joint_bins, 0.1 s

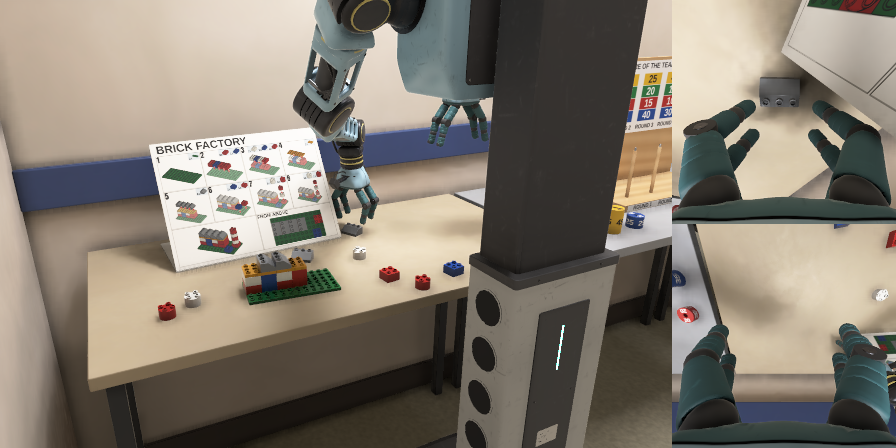R joints 42 54 -56 127 -115 100 153, 367 -187 256, 0 0 -100, 0 100 0, 112, tips 19 -66 131, 19 66 131, -19 66 131, -19 -66 131. L joints 44 0 -61 45 41 -69 -113, 512 23 47, 4 -8 -100, 88 47 0, 59, tips 18 37 131, 19 -37 131, -19 -37 131, -19 37 131. Torso joints 812. Base. Camera -668 616 510, 85 -39 -35, -42 -91 -2

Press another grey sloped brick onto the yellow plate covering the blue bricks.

128 128 128 128 128 128 128 255 128 128 128 128 128 128 128 128 128 128 128 128 127 128 128 129 128 128 128 133 128 128 128 128 128 128 128 128 128 128 128 128 128 128 128 128
